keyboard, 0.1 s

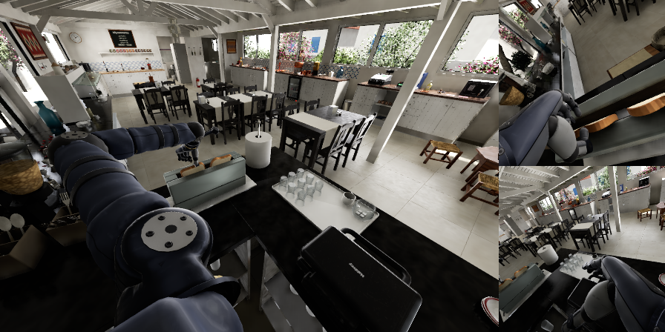R 323 231 62, -65 56 52, 62 -1 78, 96, tips 15 -12 123, 21 106 124, 4 106 125, -13 107 122, -28 104 102. L -265 447 641, -1 100 -5, 70 -3 -71, 12, tips 17 -28 107, 17 -66 108, 7 -43 74, -10 -40 66, -22 -39 59. Camera 690, 0 58 82, 100 0 0

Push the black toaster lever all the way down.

L> d6 r6 w5 i1 e1 j1 z4 thumb 0 4 -1 index 0 -4 1
